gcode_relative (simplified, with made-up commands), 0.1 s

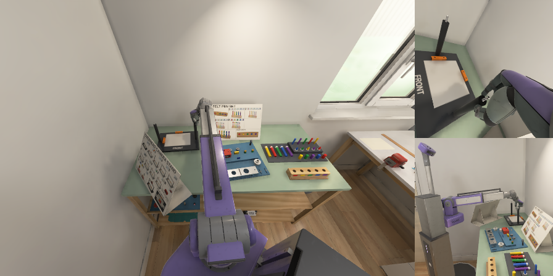R 647 -470 1021, 0 0 -100, 99 -16 0, 8, tips 17 29 121, 15 69 122, 6 35 80, -8 31 74, -18 32 65. Base. Head -49 44. Camera 11 107 1667, 48 -54 -69, -75 -66 0

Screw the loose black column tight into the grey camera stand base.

G91 G1 X0.0 Y0.0 Z0.0 A0.0 B0.0 C0.0 S8.0
M100 (thumb) -6.2 1.8 -0.4
M100 (index) 5.8 -1.8 0.0
